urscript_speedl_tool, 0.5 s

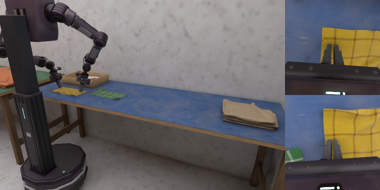R -535 549 1595, -29 94 -16, -89 -21 40, 3. L -763 550 1716, 26 96 8, 90 -20 -40, 5. Base. Camera 576, 0 35 94, 100 0 0

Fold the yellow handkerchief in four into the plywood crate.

speedl(in_tool([-0.047, 0.136, -0.035, 0.18, 0.06, 0.05]), a=5) # right
rq_move(143) # right
speedl(in_tool([-0.090, 0.132, -0.040, 0.18, 0.19, 0.04]), a=5) # left
rq_move(143) # left
set_base([0.000, 0.000, 0.000])
